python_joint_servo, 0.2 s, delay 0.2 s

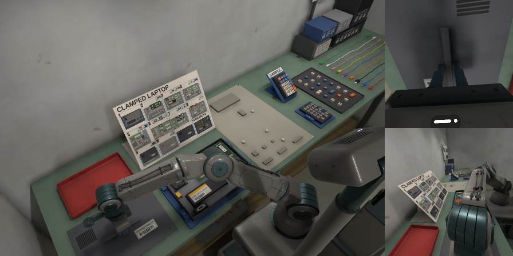R joints -46 55 43 51 -35 83 -13, 361 595 15, 0 0 -100, 100 2 0, 23. Torso joints 327. Base. Camera -131 597 986, 58 -37 -73, -56 -83 -2
arm.servo_j([-0.799, 0.967, 0.759, 0.897, -0.604, 1.454, -0.219])
arm.gripper.move(0.023)
torso.move(0.327)
base.move(0.000, 0.000, 0.000)

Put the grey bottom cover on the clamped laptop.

arm.servo_j([-0.800, 0.969, 0.759, 0.889, -0.604, 1.459, -0.223])
arm.gripper.move(0.000)
